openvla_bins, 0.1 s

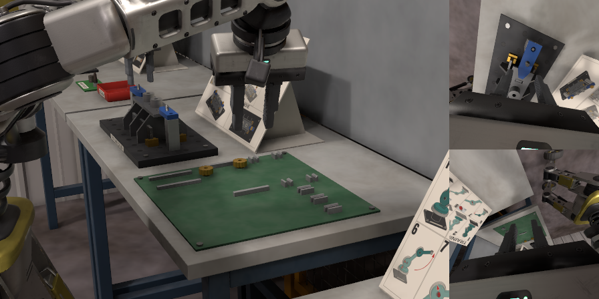R 37 -41 961, -4 75 67, -99 8 -14, 30. L -224 -188 1959, 4 95 32, 86 -20 48, 46. Base. Camera 1395, -4 -95 -32

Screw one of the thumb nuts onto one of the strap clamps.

128 128 128 128 128 128 69 134 131 116 126 105 120 106 128 128 128
